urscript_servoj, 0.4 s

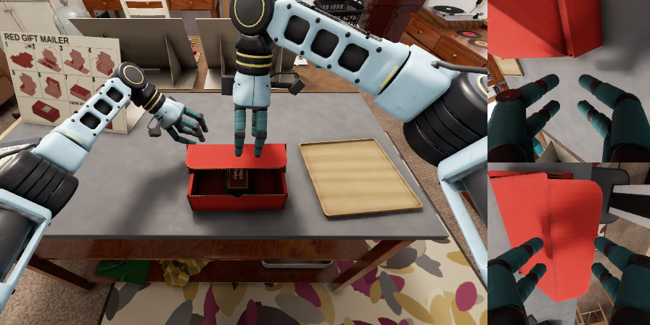R joints 98 12 -79 71 106 -106 -117, 466 -6 1000, -21 6 -98, -98 -3 21, 58, tips 18 -37 131, 19 37 131, -19 37 131, -19 -37 131. L joints 71 24 -55 44 98 -86 -87, 622 136 870, -2 -65 -76, 18 75 -64, 22, tips 19 19 131, 19 -19 131, -19 -19 131, -19 19 131. Torso joints 607. Base. Head 0 49. Camera 133 1 1310, 66 0 -75, 0 -100 0
servoj([1.7053, 0.2039, -1.3848, 1.2463, 1.8543, -1.8560, -2.0468]) # right
rq_move(122) # right
set_thumb([0.018, -0.037, 0.131]) # right
set_index([0.019, 0.037, 0.131]) # right
set_middle([-0.019, 0.037, 0.131]) # right
set_ring([-0.019, -0.037, 0.131]) # right
servoj([1.2328, 0.4154, -0.9572, 0.7747, 1.7025, -1.4993, -1.5210]) # left
rq_move(205) # left
set_thumb([0.019, 0.019, 0.131]) # left
set_index([0.019, -0.019, 0.131]) # left
set_middle([-0.019, -0.019, 0.131]) # left
set_ring([-0.019, 0.019, 0.131]) # left
set_torso([0.607])
set_base([0.000, 0.000, 0.0000])
set_head([0.0010, 0.8485])

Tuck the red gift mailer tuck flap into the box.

servoj([1.6762, 0.0721, -1.4695, 1.1124, 1.8440, -1.8439, -2.0624]) # right
rq_move(121) # right
set_thumb([0.018, -0.038, 0.131]) # right
set_index([0.019, 0.038, 0.132]) # right
set_middle([-0.019, 0.038, 0.131]) # right
servoj([1.1597, 0.3403, -0.9796, 0.7782, 1.6697, -1.3944, -1.2905]) # left
rq_move(204) # left
set_base([0.000, 0.000, 0.0002])
